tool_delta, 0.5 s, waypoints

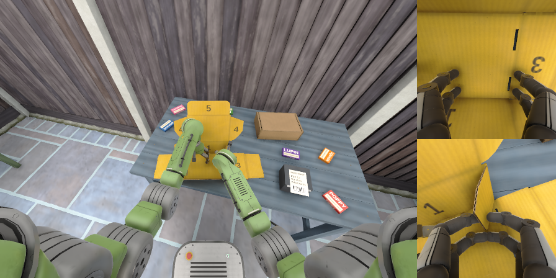R 87 745 451, 10 83 56, 95 9 -31, 0, tips 18 -8 131, 18 8 131, -18 6 129, -18 -5 129. L -67 756 453, 1 100 0, -100 1 1, 98, tips 19 57 146, 18 -57 147, -18 -57 147, -18 59 146. Base. Head 0 52. Camera 1552, 0 79 62, 100 0 0

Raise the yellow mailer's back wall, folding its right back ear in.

R477499518500506506499t500514489i500479484m500482487r500517487 L505501514499501500501t500501500i500500501m500499500r500498501 B500500500
